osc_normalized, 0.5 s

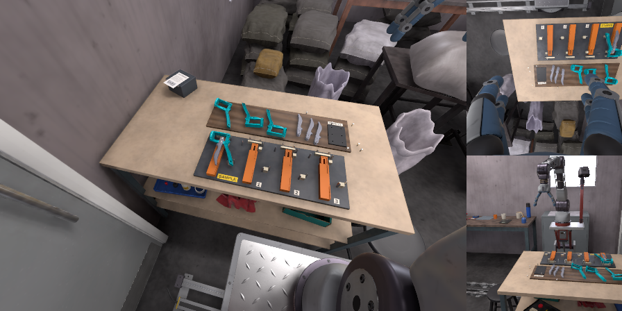R 695 -100 493, 0 0 -100, 0 100 0, 126, tips 18 -74 147, 18 74 147, -18 74 147, -18 -74 147. Base. Head 13 56. Camera 186 207 676, 54 13 -83, 23 -97 0

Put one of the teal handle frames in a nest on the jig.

[0.000, 0.000, 0.000, 0.000, 0.000, 0.000, -1.00, 0.000, 0.000, 0.000, 0.000, 0.000, 0.000, 0.000, 0.000, 0.000, 0.000, 0.000, 0.000, 0.000, 0.496, 0.000, 0.000, 0.000]
